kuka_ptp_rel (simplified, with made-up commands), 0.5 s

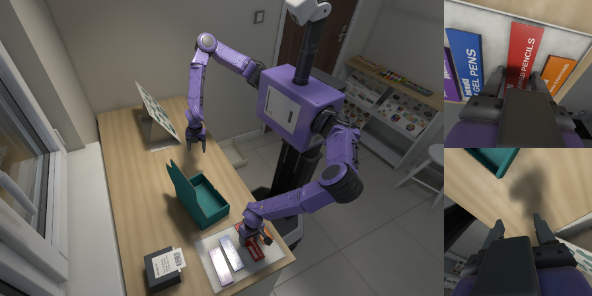R joints 129 37 28 116 -57 -55 15, 442 -218 902, 0 0 -100, 81 -59 0, 64. L joints 103 40 31 102 -77 -46 -28, 446 265 758, 0 0 -100, -100 9 0, 61. Torso joints 783. Base. Camera 812 597 1746, -39 -61 -69, -85 52 2

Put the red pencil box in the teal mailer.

R: PTP_REL {A1 -0.04, A2 -0.04, A3 -0.01, A4 0.01, A5 -0.07, A6 0.06, A7 0.05}
L: PTP_REL {A1 2.36, A2 1.66, A3 0.02, A4 2.04, A5 0.61, A6 -1.38, A7 -0.09}
L: GRIP(38.2)
